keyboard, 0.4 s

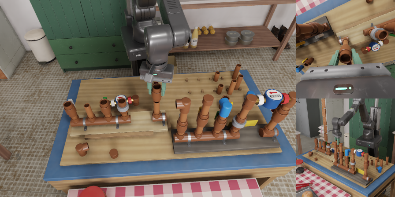R 14 547 517, 0 100 0, -98 0 22, 38. Base. Camera 763, -3 75 66, 100 3 0

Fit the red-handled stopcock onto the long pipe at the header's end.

> f7 x10
